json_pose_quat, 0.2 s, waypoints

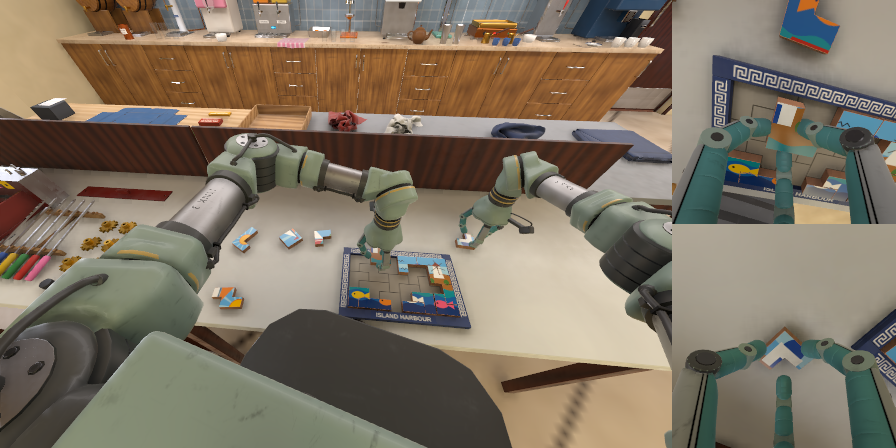R 648 -237 46, 0 0 -100, -39 92 0, 42, tips 0 -29 146, 25 15 147, -25 14 146. L 467 29 57, 0 1 -100, 85 -53 -1, 30, tips 0 23 146, 20 -11 146, -20 -11 146. Base. Head 19 48. Camera 102 25 589, 63 22 -75, 32 -95 0
{"right": {"position": [0.648, -0.237, 0.046], "rotation": [0.000, 0.199, -0.980, 0.000], "gripper": 0.042, "thumb": [0.000, -0.029, 0.146], "index": [0.025, 0.015, 0.147], "middle": [-0.025, 0.014, 0.146]}, "left": {"position": [0.467, 0.029, 0.057], "rotation": [0.004, -0.874, -0.485, 0.000], "gripper": 0.030, "thumb": [0.000, 0.023, 0.146], "index": [0.020, -0.011, 0.146], "middle": [-0.020, -0.011, 0.146]}, "base": [0.000, 0.000, 0.000], "head": [0.328, 0.839]}

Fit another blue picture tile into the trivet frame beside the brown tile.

{"right": {"position": [0.648, -0.237, 0.045], "rotation": [0.000, 0.204, -0.979, -0.002], "middle": [-0.024, 0.014, 0.146]}, "left": {"position": [0.448, -0.105, 0.052], "rotation": [-0.002, -0.882, -0.472, 0.000], "gripper": 0.015, "thumb": [0.000, 0.012, 0.141], "index": [0.006, -0.003, 0.139], "middle": [-0.006, -0.004, 0.140]}, "base": [0.001, 0.000, -0.001], "head": [0.327, 0.839]}
